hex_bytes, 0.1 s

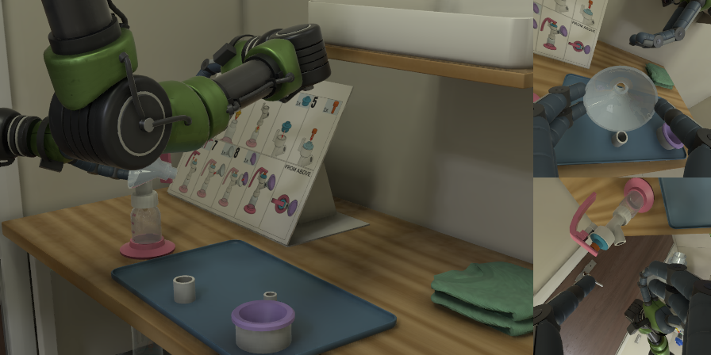R -119 267 1348, -69 63 37, 9 58 -81, 59, tips 0 -39 146, 12 38 147, -12 37 147. L -205 331 1281, 89 35 27, 40 -38 -83, 73, tips 0 44 145, 12 -46 147, -12 -45 146. Base. Camera 1334, -1 27 96, 100 2 0

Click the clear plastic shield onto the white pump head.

7E677C88570585E70986F8008008008008008008008008007EB7B27C694E78381B8B3800800800800800800800800800800800800
